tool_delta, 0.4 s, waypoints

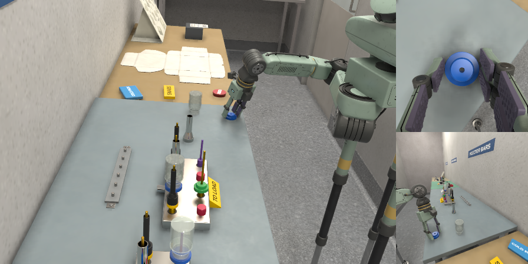R 180 690 1468, -20 93 29, 82 0 57, 45. Base. Camera 715, 3 47 88, 100 -7 0

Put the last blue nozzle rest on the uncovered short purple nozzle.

R514488435504500490491 B500500500
